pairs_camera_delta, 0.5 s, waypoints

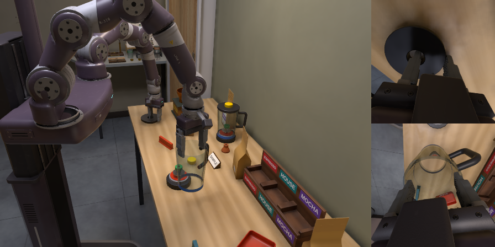R 21 83 944, -2 89 45, 80 -26 54, 78. L -174 -33 1642, -1 89 46, 91 20 -36, 45. Base. Camera 746, 1 -89 -46

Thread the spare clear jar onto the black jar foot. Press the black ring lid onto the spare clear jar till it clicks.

R: position x=-36 y=-52 z=+82 rotation rx=+0.9 ry=-42.9 rz=-22.0 grip=+16 | L: position x=+1 y=+0 z=+0 rotation rx=+0.1 ry=-0.1 rz=+0.0 grip=-10 | base forward=+0 left=+0 turn_left=+0.0
